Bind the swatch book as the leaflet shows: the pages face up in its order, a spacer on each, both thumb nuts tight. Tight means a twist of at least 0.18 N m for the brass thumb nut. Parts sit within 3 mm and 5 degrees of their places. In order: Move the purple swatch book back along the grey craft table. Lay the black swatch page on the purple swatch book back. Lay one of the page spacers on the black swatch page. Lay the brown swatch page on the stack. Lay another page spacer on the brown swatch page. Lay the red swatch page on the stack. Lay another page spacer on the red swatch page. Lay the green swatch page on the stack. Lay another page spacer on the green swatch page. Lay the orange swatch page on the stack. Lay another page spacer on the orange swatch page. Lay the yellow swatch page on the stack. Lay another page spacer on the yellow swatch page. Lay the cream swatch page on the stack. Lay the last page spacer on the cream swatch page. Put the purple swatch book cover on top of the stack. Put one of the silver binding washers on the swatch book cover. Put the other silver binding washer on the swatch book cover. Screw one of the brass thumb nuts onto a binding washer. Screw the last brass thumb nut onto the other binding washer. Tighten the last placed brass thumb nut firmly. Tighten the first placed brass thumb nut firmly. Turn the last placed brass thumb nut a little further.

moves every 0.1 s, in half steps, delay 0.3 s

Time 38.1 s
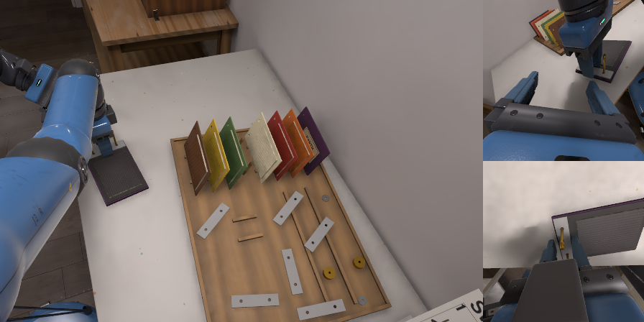C554 R432680389501600500552499414032e446599313 L422668409591537480463550422094e366614347

R516456503513488505500
R527480507521480507500
R540492506525476509500
R549494505527476507500
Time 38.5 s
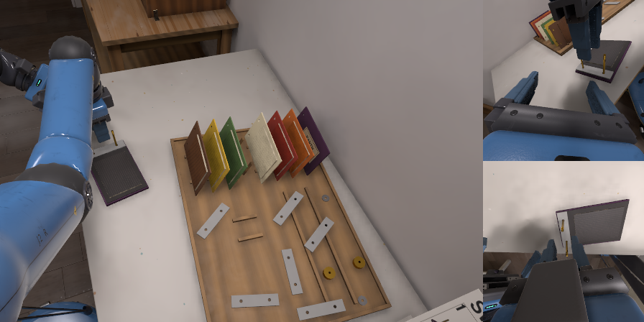C554 R433667389499600505555504416032e448604308 L422667409591537480463550422094e366614347

R555496500527478507500
R560496498528478506500
R563496495528478506500
R563496490528478506500
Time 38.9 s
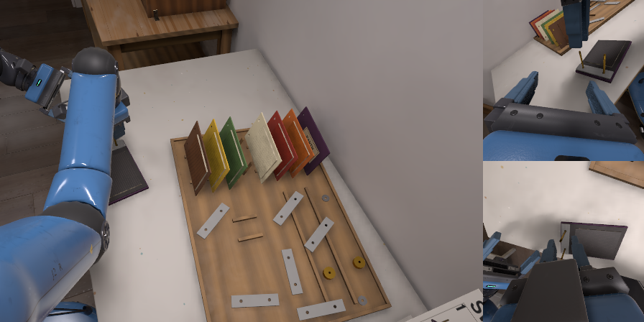C554 R444665390490596525569525432032e455614296 L422668409591537480463550422094e366614347

R562496486530478504500
R563494484531478502500
R562490481530480500500
R559486476530480500500
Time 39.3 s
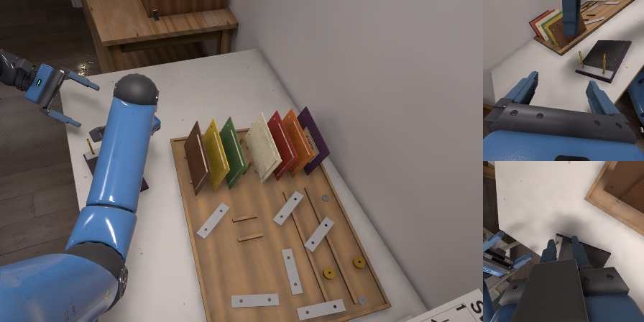C554 R458664388480588543578541452032e462620284 L422668409591537480463550422094e366614347

R557482471532482501500
R554478468532484499500
R551474463533484497500
R552470461533484497500
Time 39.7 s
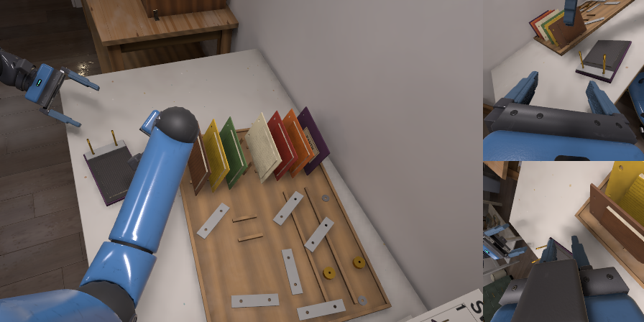C554 R470662384473578557583549473032e465623275 L422668409591537480463550422094e366614347

R551468457532486494500
R554470455532488492500
R560476455533488490500
R568482456532488488500
